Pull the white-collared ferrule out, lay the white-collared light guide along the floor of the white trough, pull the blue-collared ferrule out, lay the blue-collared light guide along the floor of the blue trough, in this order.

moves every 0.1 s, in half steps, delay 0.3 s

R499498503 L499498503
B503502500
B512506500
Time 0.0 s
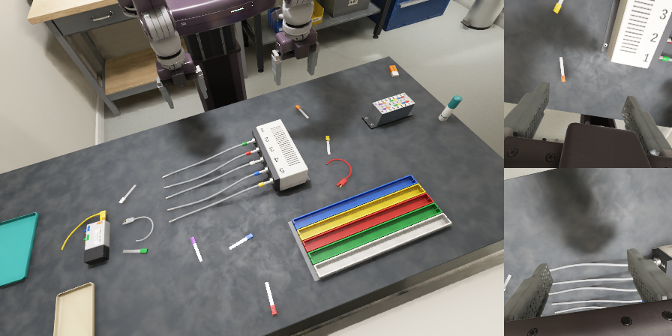C557 R438629394500600501595500533094e429504411 L518622402500600499405500468094e511501432

R502500499 B524511501
B535516501
B544521501
B550524502
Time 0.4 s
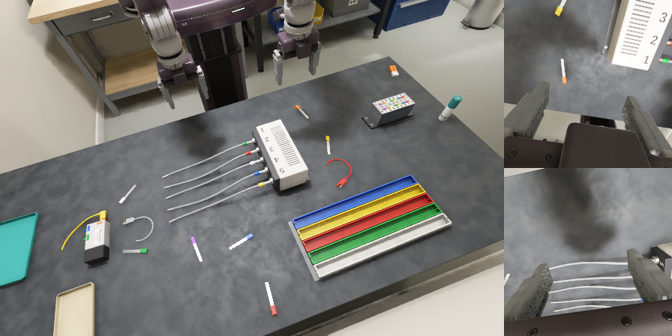C557 R440629393500600500595500533094e431504409 L520621401501600499405500468094e513501430

B554526502
B555526502
B553525502
B548523501
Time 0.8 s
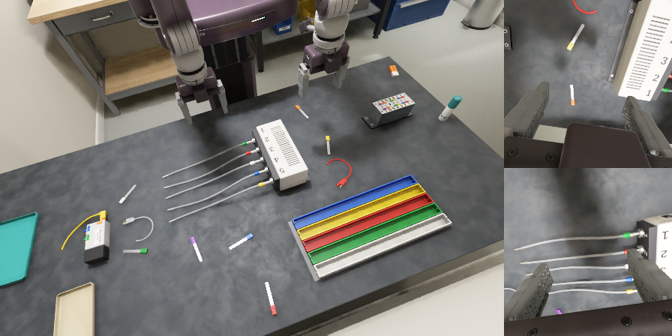C557 R459629372500600501594500533094e451504390 L540622381500600499405500468094e532501411

B541520501
B532515501
B521510501
hold
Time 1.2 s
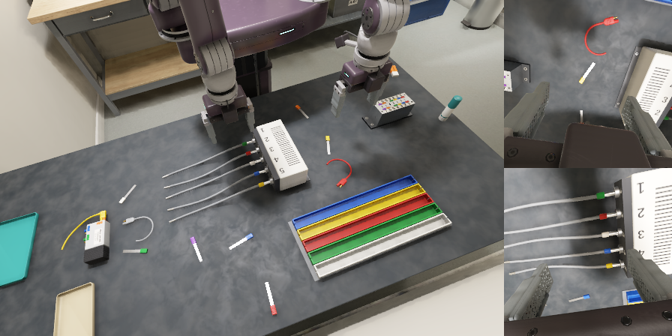C557 R477629355499600501594500534094e468504373 L557622364500600500405500467094e549501395

hold
hold
hold
hold
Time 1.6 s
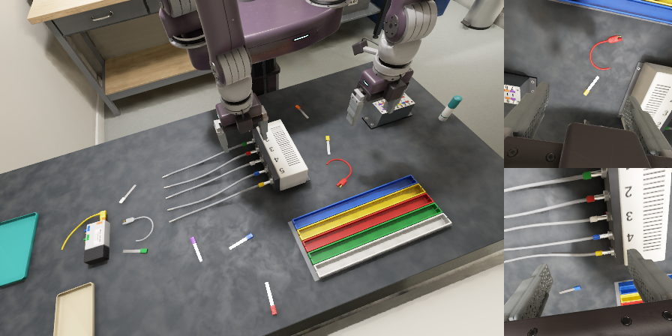C557 R481629351499600501594500534094e472504369 L562622361500600500406500467094e553501391

hold
hold
hold
hold
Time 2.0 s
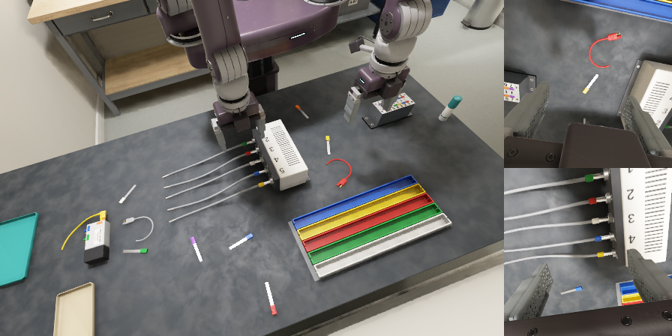C557 R481629352499600501594500534094e472504368 L561622361500600500406500467094e553502390

hold
R490502499500494500460 L488502500500506500460
R479508496500486500460 L477508500500514500460
R465512493500476500460 L461512501500522500460
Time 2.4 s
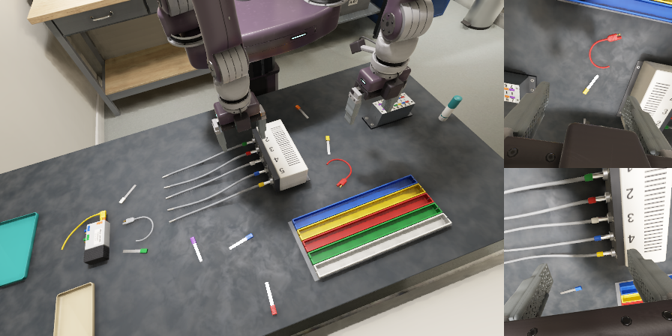C557 R480629352500600501594500534094e472504369 L561622361500600499406500467094e553501390

R455514492500468500474 L447514502500530500478
R451516493500466500500 L442514501500534500500
R448518492498466501500 L440516502500534500500
R449518489498464501500 L440516502498534501500
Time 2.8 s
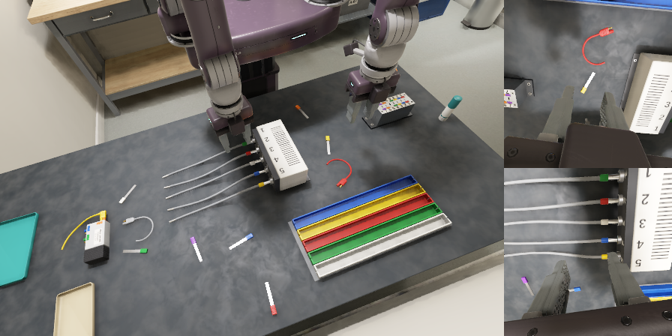C557 R475631350500600501588500547034e469506366 L554624361500600500402500480032e550502389

R450518491498464501500e463518485 L440518502499534503500e479506492
R450516488498464501500e461520494 L442518501501534502500e460516485
R449516489498464501500 L440516502500536500500
R448516492500462500500 L440516502498536501500
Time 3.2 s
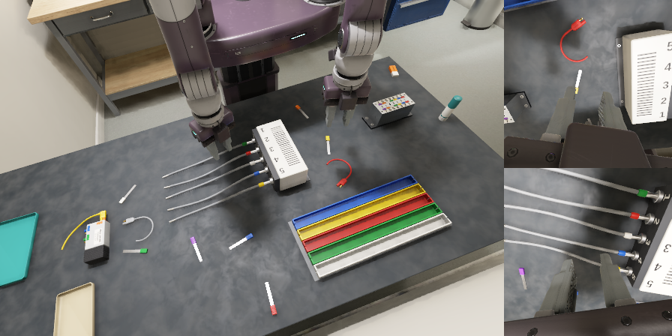C557 R464636348500600501573499569032e463509361 L541628361500600500400501506032e542505386

R450516491500462500500 L440518502498534501500
R450516488498464501500 L441518499501534502500
R449514487498464501500 L442518501501534502500
R450514488498464501500 L442516501498534501500
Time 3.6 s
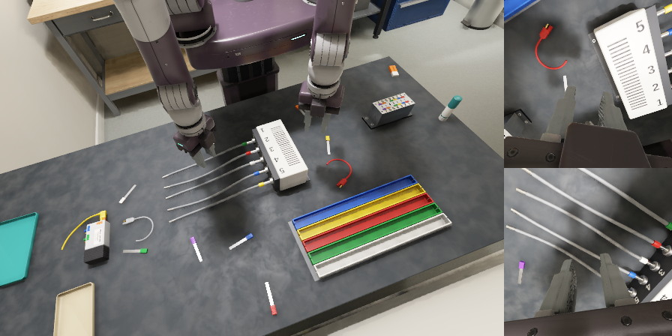C557 R453640346500600501550499586032e454513356 L528632361501600500406501533032e532508383

R450514488498464501500 L440516502498536501500
R449514489498464501500 L440518502499536503500
R450514488498464501500 L442518501501534502500
R450516488499464503500 L442518501501534502500
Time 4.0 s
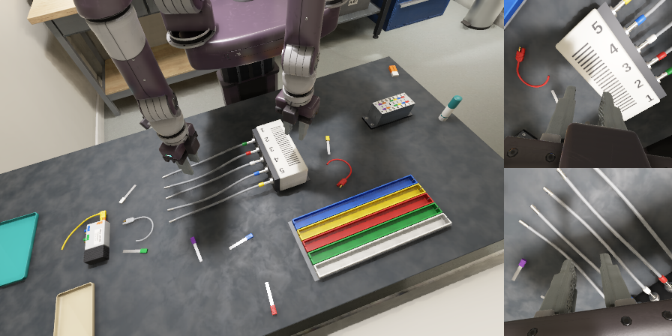C557 R442645344501600500525500597032e444517352 L514636360501600500417501556032e522513382

R450516488499464503500e462520495 L442518501499534503500
R450514488499464503500e457520491 L443516502499534503500
R450514488499464503500 L443516502500534500500
R452514490498466501500 L444516501500534500500
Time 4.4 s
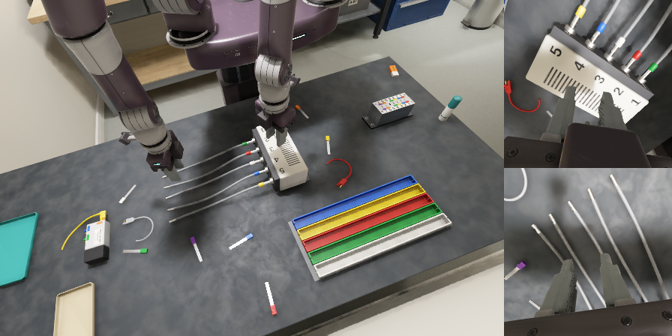C557 R430649341501600500494500600032e432522349 L499641360501600500438500579032e510519382

R455514492500468500500 L449514501499530503500
R468510494501476502500e473514491 L463512502499522503500
R481504495499486503500 L478506502499514503500
R492500498498492501500 L489500502
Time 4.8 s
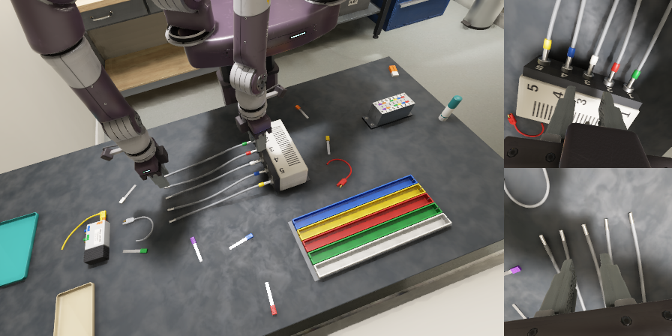C557 R419653339501600500468500595032e422526346 L486645360501600500460500592032e502524383

R498498501e497502499 L499498503500502500500
Re499500503
Re499500503
Re500502500
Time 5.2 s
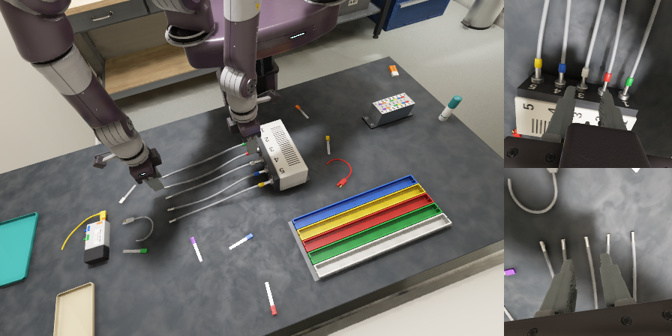C557 R416654338501600500461500592032e420527346 L483646360500600500466500594032e500525383

Re500500500
Re500500500
Re500500500 L502498503
Re500500500
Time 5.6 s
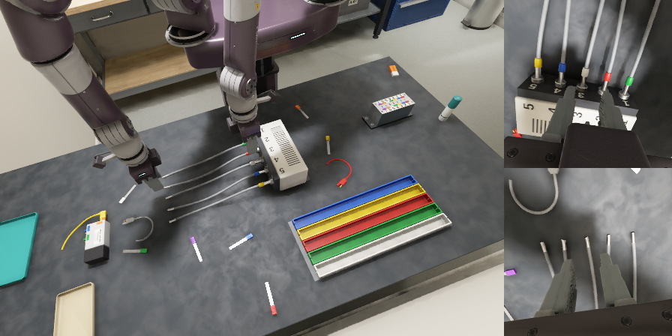C557 R416654337501600500461500592032e420527346 L483646360501600500466500594032e500525383

Re500500500 L502498503
Re500500500
Re500500500
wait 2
R505518504 L500516500
R508542505 L501536497498502501500
R509564504 L500558496
R508576502 L500572496
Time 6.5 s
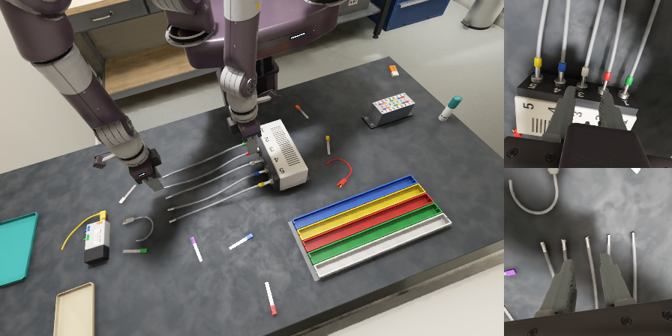C557 R416654337501600500461500592032e420527346 L483646360501600500466500594032e500525383

R506568501 L501566497
R504550502 L501550502
R502534503 L502536503
R501522502 L502524503
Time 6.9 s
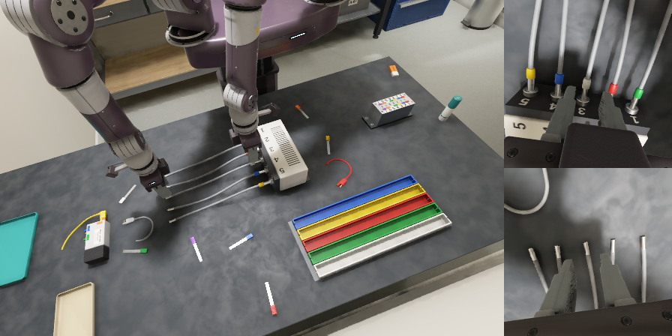C557 R418668338501600500461500592032e421541345 L483658359500600500467500594032e498536380

L502510503
R501500502
hold
R501498502498500501468 L501498502500502500468
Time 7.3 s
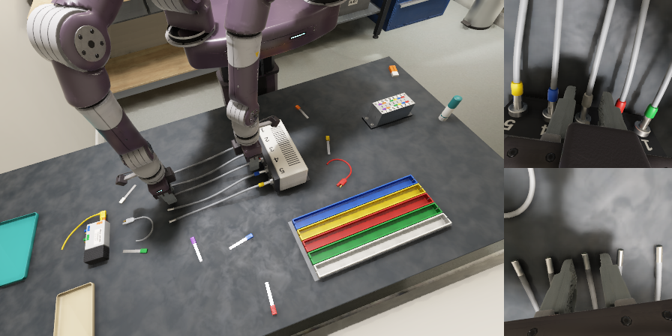C557 R418677338501600500461500592032e421550346 L483668359500600500467500594032e497545378

hold
hold
hold
hold
